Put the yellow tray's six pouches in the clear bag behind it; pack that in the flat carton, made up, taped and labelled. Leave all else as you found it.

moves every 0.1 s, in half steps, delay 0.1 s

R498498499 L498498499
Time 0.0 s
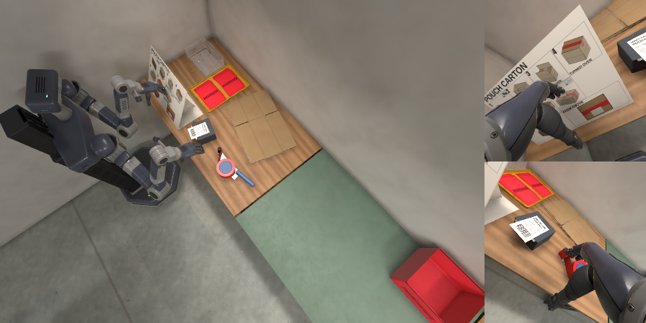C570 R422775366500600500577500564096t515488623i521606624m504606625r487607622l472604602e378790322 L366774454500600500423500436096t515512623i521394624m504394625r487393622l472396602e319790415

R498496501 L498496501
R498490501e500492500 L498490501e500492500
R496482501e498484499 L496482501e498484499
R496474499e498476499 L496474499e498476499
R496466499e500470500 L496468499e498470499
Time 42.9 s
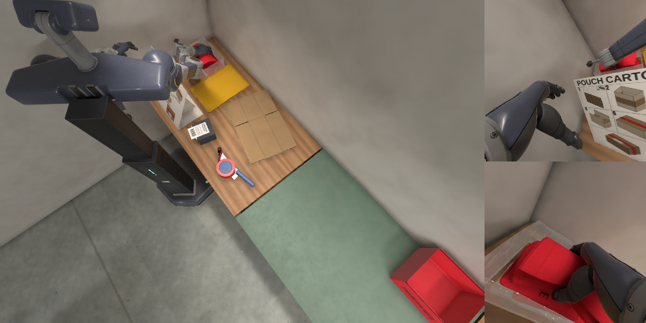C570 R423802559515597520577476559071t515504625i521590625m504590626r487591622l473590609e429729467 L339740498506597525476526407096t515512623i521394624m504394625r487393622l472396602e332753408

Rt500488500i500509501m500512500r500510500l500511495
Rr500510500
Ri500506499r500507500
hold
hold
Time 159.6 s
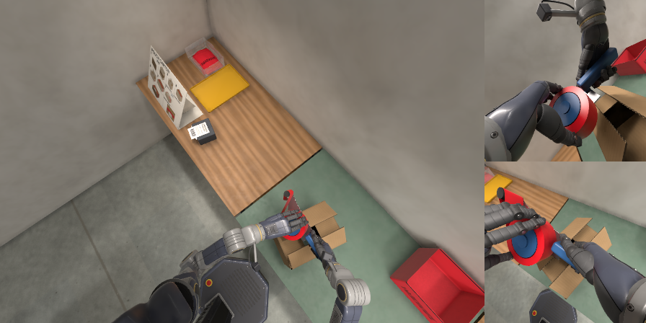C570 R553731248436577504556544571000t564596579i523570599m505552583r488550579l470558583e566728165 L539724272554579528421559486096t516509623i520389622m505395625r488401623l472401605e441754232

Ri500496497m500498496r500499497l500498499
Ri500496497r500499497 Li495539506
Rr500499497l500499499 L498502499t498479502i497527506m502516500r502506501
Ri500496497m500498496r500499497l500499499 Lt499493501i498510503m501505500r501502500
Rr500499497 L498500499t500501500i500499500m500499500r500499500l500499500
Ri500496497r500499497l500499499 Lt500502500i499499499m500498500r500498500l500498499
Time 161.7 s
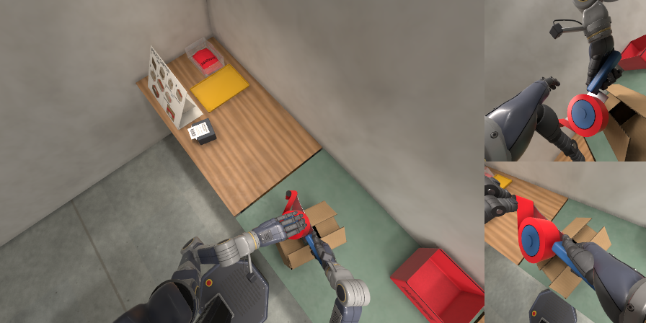C570 R553731248436577504556543570000t559598579i523561592m505545578r488543572l471551577e566728165 L531711269547581536419555483096t515532610i521375611m504374612r488374608l470379588e442748248

R513478513506484483500t504498501i500497497 L470480601499518509500t500497502i500504503m500504503
R523462524507470466500r500500496l500499499e530446523 L469478603499518509500i500504504r500504503l500502502
R530452528508466460500i500497497l500499498 L469480599500520507500t500501500i500502503m500503504
R534452526508466460500 L467484590502520508500m500502502
R532454524508466460500r500500496 L466486582501520510500t500499501l500499499
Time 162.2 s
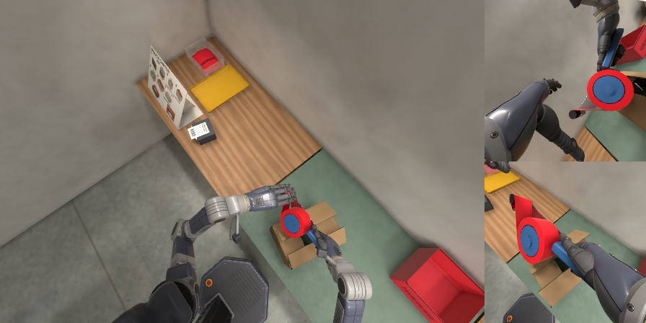C570 R558725252454589496550530581000t564596579i523560591m505544577r488543571l471549576e571718169 L523706295545585528412547497096t515527614i521380616m504379616r488380613l472385594e433735266

R530456523508466460500i499497497m500500495l500499498 L461488577501522510500t500501500i500502501m500502501
R530456523509466459500 L461492575501524510500t500499501i500501500m500501500
R530456523509466459500i500497497 L466496566502524513500t500497502i500505503m500504503r500504503l500503503
R530456523510464461500i500497497l500499498 L494512529501532517500t500495503m500504503
R531458522509464463500i500497497 L523532489501544522500t500495502i500505503m500505503r500504503l500505504
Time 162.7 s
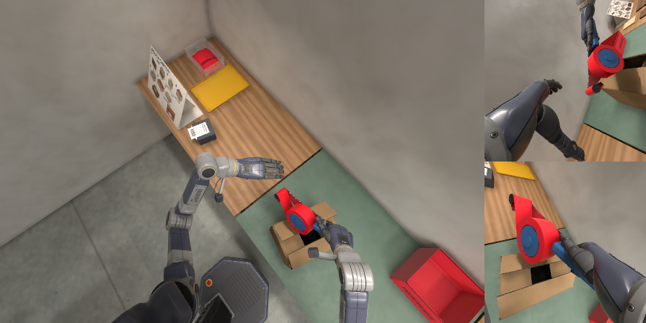C570 R569714260495599491527510596000t565596579i522558589m505544577r488542571l471548573e575704175 L513704318541589519409538517096t515525616i521382617m504382618r488381614l472385594e431721277

R534460521507466462500i500497497m500500495r500500496 L538540469501548524500t500496502i500506503m500505503r500505503l500505503e535462531
R531460522508466460500i500497497l500499498 L537540467503548525500t500493504i500505503m500509505r500509505l500507505
R530460521508466460500i500497497 L536538468502548523500t500491505i500504503m500505503r500505503l500505503
R530460521508466460500i500497496m500500495 L534538467502548523500t500491505i500507504m500508503r500507503l500505503
R531460522507466462500r500500496l500499498e511476490 L534538467501548524500t500490504l500503502
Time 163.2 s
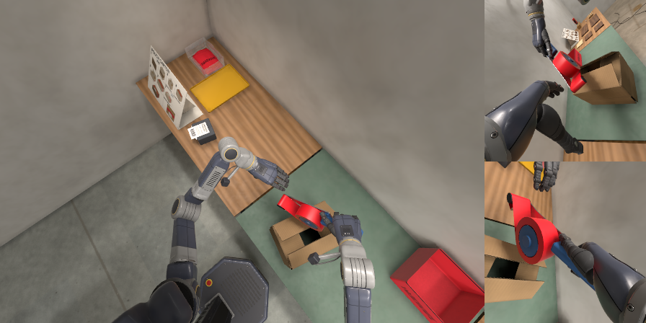C570 R579704268535594501495501600000t565596579i522555587m505543577r488542571l471547570e577695177 L521715312526596505420518557096t515517621i521390622m504391624r488391620l472396602e441711285

R532460520507466462500i500498496m500500495 L535536466501546524500t500489502i500510502m500508501r500508501l500504502
R533462518507464462500i500498496m500500495 L534534460502546523500t500495501i500505501m500503500r500508501l500503502
R533462518507464462500l500500498 L532530456502546523500t500486503i500508502m500507500r500509500l500504502e567460506
R533462518507466462500i500498496m500500495r500500496 L531530446501534517500t500496500i500505500l499500500e540466504
R533464518508466460500i500498496 L528528435502518508500t500498499i500504500m500505500r500504500l500501501e522494499
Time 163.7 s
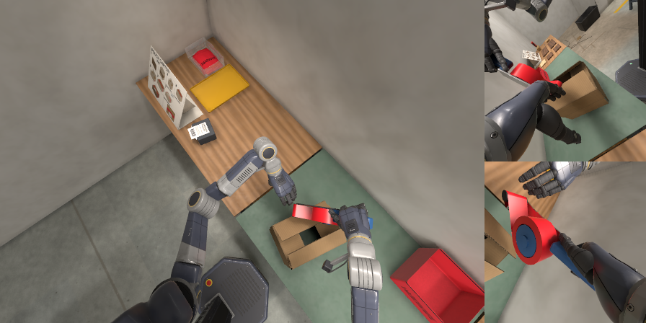C570 R590693276564573523462504592000t566596579i522553585m505542576r489542571l471546568e580690174 L530725302504600500451502587088t515504625i521401626m504399625r488401622l472401605e459702288

R532464517508464460500l500500498 L524524423501506503500t500504498m500503500l500501501e509520494
R532462517507464462500i500498496m500500495 L523520413t500503499m500501500e505534489
R536464518507466462500 L523518410t500486501i500508501m500505500l500502501e503534488
R538470519505466461500l500500499 L524516409t500499500i501501500m500501500e507530488
R541480518505468465500i500498496 L524514409t500492500i500502500m500502500e513528487
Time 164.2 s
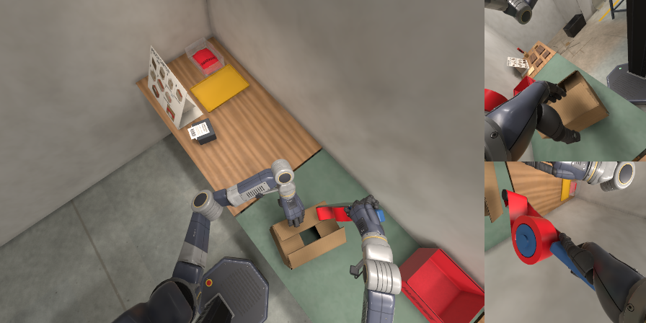C570 R600682283575543550438519576000t566596578i522552584m505542575r489541570l471546565e582689171 L537732281500600500459500591079t515499625i520406626m504405625r488405622l472403606e461706286

R542490519504474472500m500500495l500500499 L521514409t500507499i500496499m500498500e516526486
R547504520502484485500l500500499 L521514409m500499500e518524486
R547514522i500498496 L519514416e520520487
R549524523498498503500l500500499 L509508447
R546528521498500503500
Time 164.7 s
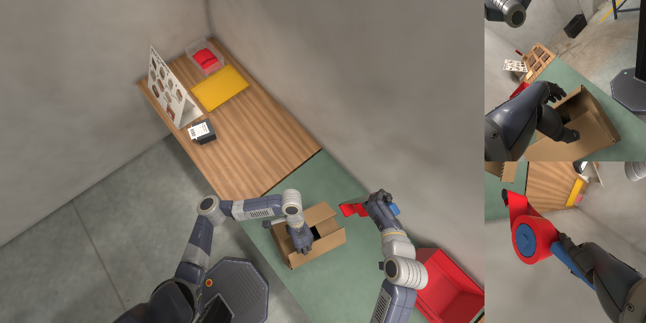C570 R614681290571526565430531564000t566596578i522551584m505542575r489541570l471546565e581688173 L544737257500600500459500591079t515500625i521406625m504406625r488405622l472404607e465713282

R526516511m500500495l500500499
R504502500i500498496
hold
Rl500500499
R497496493499500502500
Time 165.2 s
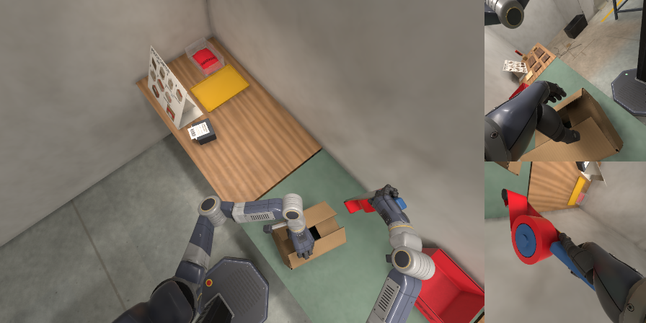C570 R620686294571528565429531564000t566596578i522551584m505541575r489541570l471547564e578687177 L544737255500600500458500591080t515501624i521406625m504406625r488405622l472404607e465714282

hold
R499516497495502497500 L501518498
R502550497484504488500 L503550499
R501576494482504487500 L503568499
R497584493490504494500 L500570500500502500500
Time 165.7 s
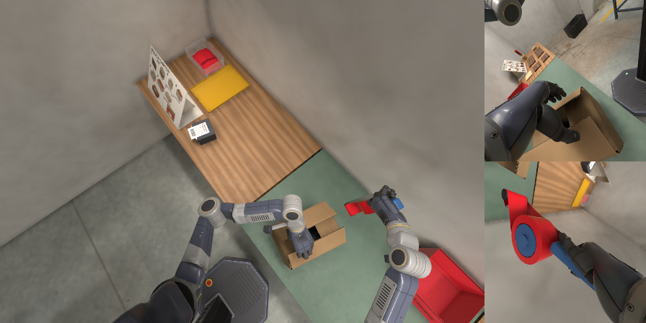C570 R621691293573529562432537563000t566596578i522551584m505541575r489541570l471547564e577688178 L544742255500600500459500591080t515501624i521406625m504406625r488405622l472404607e465716281

R493590493 L498562499e491522488
R489592491 L497554498500500500500e492518490
R487594490e495550485 L497546498e496516491
R485592491e491548488 L497536498t500499500
R482572491e492538490 L498528499
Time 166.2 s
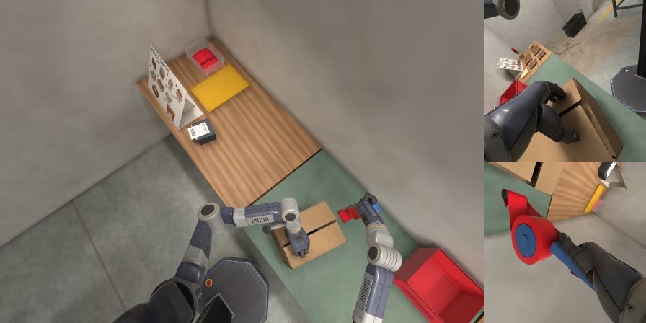C570 R620717292575529560434542562000t567596578i522551584m505541575r489541570l471547564e577702175 L545758255501600499459501591080t515501624i521405625m504406625r488405622l472404607e462723277

R479540489 L498522499
R475512487 L497516498m500498501
R470498484i500498496 Lt500501500m500497501
R473492486
R482488491 L498512499m500496501
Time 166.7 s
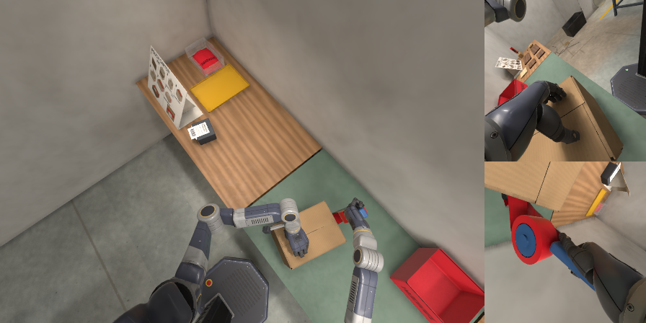C570 R614728289575529560434542562000t567596578i522551584m505541575r489541570l471547564e576710170 L545760255501600500459501591078t515500624i521405625m504408625r488405622l472404607e462724277

R489490495 Lm500495501
Rl500500499 Lt500501500
hold
Rr499500496 Lm499494501
Ri500498496 Lt500502500
R493496496 Lm499493502
R492494495r500500496
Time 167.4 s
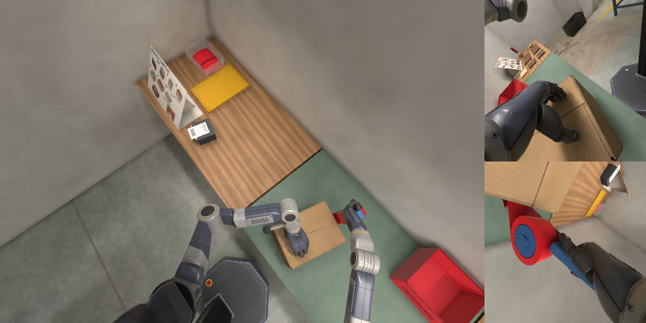C570 R611727288575528560434543562000t567596578i522550584m505541575r488541570l471547564e577710168 L545760255501600499459501591078t515500624i521405625m504408625r488405622l472404607e462724277

R492488495 Lm499492501
R492476495 Lm499492501
R492464495 Lt500503500
R489454495498500503500 Lm499491501
R487448494499500502500
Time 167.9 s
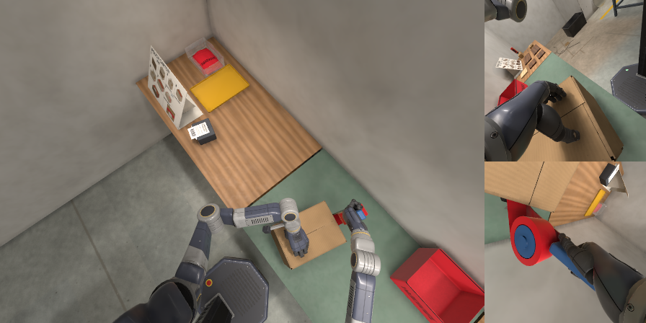C570 R611722288575527560435543563000t567595579i522550584m505541575r488540570l471546564e578709168 L545760256501600499459501591078t515500625i521405625m504407625r488405622l472404607e462724277

R485448493499500502500m500500494 Lt499504500
R485452493499500502500 Lm498491500
R487460494499500502500
R486470492501500503500 Li500501500m499495500
R484476492501500503500 Lt500495500i500504500m501502500
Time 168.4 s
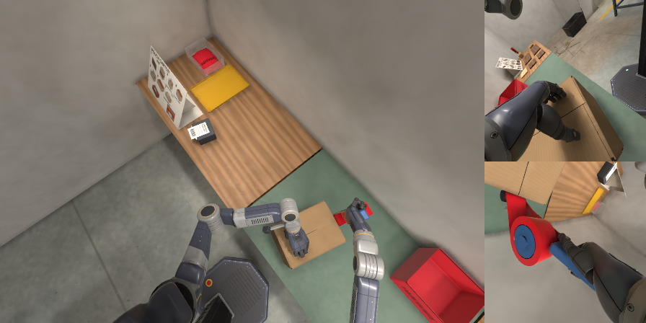C570 R608710287576523560437545563000t567595579i522549584m505541575r488540570l471546564e579705168 L545760255501600499459501591081t515500625i521405625m503404625r488405622l472404607e462724277

R485484493499500502500 Lt500486501i500509501m501506500
R487488494500500500500 Lt501477500i500512501m501508500
R488494493 Lt500480500i500508500
R485498493i500498496e503496495 Lt500485500i500504500m500505500
R482500491498500499500 Lt500493500i500499500m500499500
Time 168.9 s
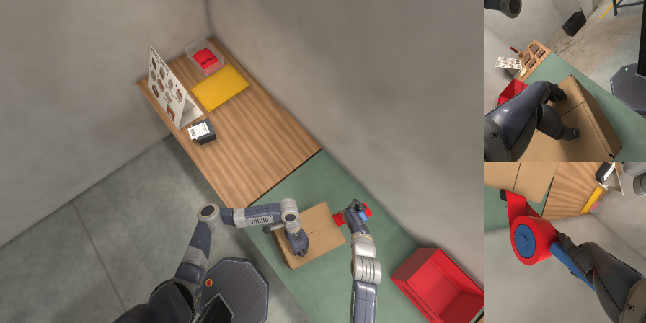C570 R605706285577521561437545564000t567596578i522549583m505541575r488540570l471546564e580705167 L544760256500600500459500591067t515494625i521413626m504410625r488405622l472404607e462723277

R480500487499500497500 Lt500498500i500497500m500498500
R481502488501500498500 Lt500501500i500496500m500497500
R490502494i500498496 Lt500503500i500495500
Lt500504500i500494500
Lt500505500
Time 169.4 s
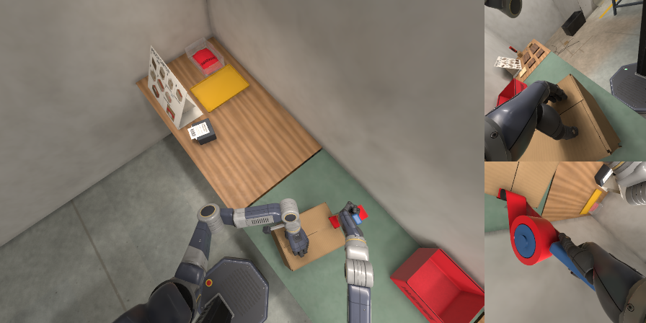C570 R600706283577520561438546564000t567596578i522549583m505541575r488540570l471546564e580706165 L544760256500600500459500591067t515492625i520413626m504408625r488405622l472404607e462723277

Lm500499500
Lt500504499i500496499
R498504499 Lt500504499m500498500
R490504494
R473504486500500496500
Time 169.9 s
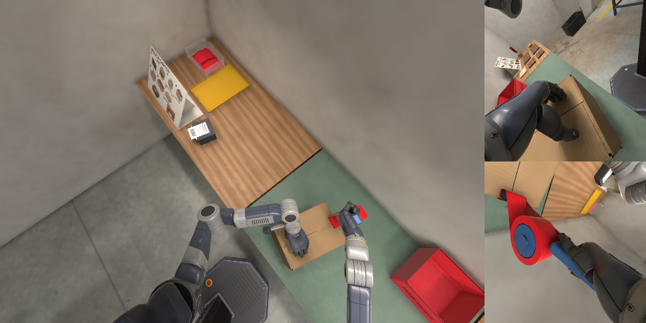C570 R600706283577520561438545564000t567596578i522549583m505540574r488540570l471546564e580706165 L545760255500600500459500591073t515496624i521408625m504409625r488405622l472404607e463723277

R455502477504500490500 Lt500502500
R438502471505500489500
R428502467506500490500
R422502466506500490500 Lt500502500
R422502466505502489500
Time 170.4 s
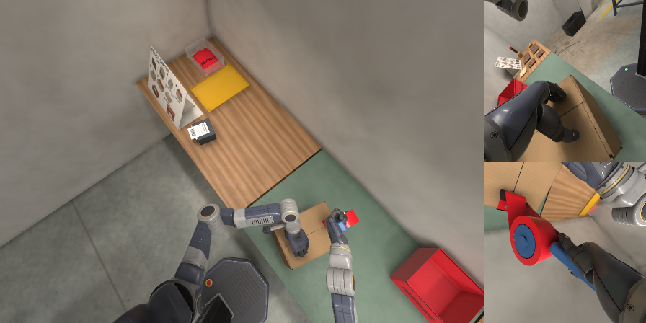C570 R587705277578512562441548565000t567595578i522549583m505540574r488540570l471546564e579712161 L545761255500600500459500591075t515498624i521406625m504410624r488405622l472404607e462723277

R428502467505502489500
R443502474504500493500
R471502487
R492500495i500498496
hold
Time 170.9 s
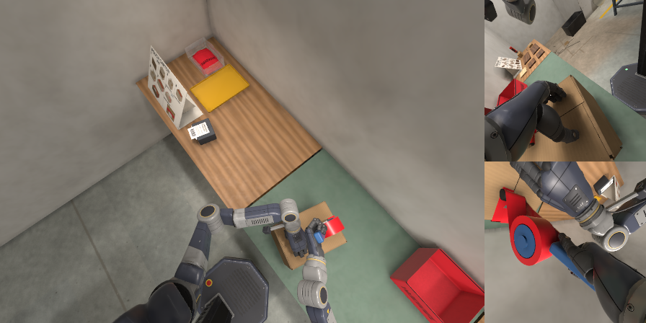C570 R571705270578503562445550567000t567595578i522549583m505540574r488540570l471546564e576719160 L545761255500600500459500591075t515498624i521406625m504410624r488405622l472404607e462723277

hold
R500502500 L498492499t500502500
R500504500 L495474504500500500500t500504500i500498500m500494501r499498500l500499500
L487460529t500506500i500495500m500494500r499496500l500497499
R496504495 L476462558t500506500i500495500m500495500r500495500l500497498
